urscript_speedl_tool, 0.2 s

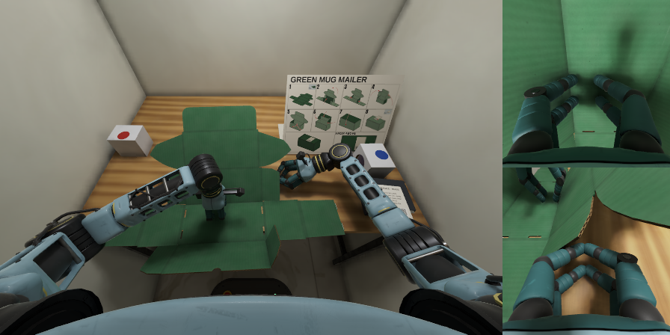R 101 574 366, -85 52 -4, -4 0 100, 0, tips 19 -7 127, 19 3 126, -19 3 127, -19 -6 126. L -112 588 251, -1 100 0, 4 0 -100, 21, tips 18 18 130, 19 -19 130, -19 -19 131, -19 22 131. Base. Head 0 54. Camera 1385, 0 81 58, 100 0 0

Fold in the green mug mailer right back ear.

speedl(in_tool([0.024, -0.113, -0.009, -0.03, 0.26, -0.01]), a=5) # right
rq_move(255) # right
set_thumb([0.000, -0.062, 0.031]) # right
set_index([0.000, 0.091, 0.056]) # right
set_middle([0.000, 0.087, 0.066]) # right
set_ring([0.000, -0.086, 0.061]) # right
speedl(in_tool([0.000, 0.000, 0.000, 0.00, 0.00, 0.00]), a=5) # left
rq_move(202) # left
set_thumb([0.000, 0.000, 0.000]) # left
set_index([0.000, 0.000, 0.000]) # left
set_middle([0.000, 0.000, 0.000]) # left
set_ring([0.000, -0.005, -0.006]) # left
set_base([0.000, 0.000, 0.00])
set_head([0.00, 0.00])
